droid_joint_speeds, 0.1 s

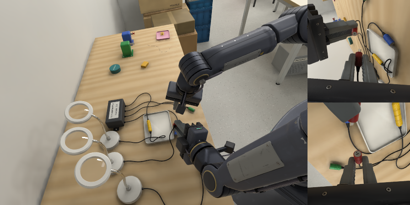R joints -52 72 19 44 136 -77 124, 443 299 69, 31 3 -95, 76 60 26, 12. L joints 81 2 20 135 88 59 -85, 371 369 92, 91 -26 -32, -19 43 -88, 12. Torso joints 379. Camera 128 578 576, 59 -33 -74, -62 -77 -15

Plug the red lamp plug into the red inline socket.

[-0.12, 0.16, 0.01, -0.37, 0.12, -0.24, 0.30, 1.00, -0.05, 0.31, 0.03, 0.06, 0.40, 0.21, -0.93, 1.00, 0.000]
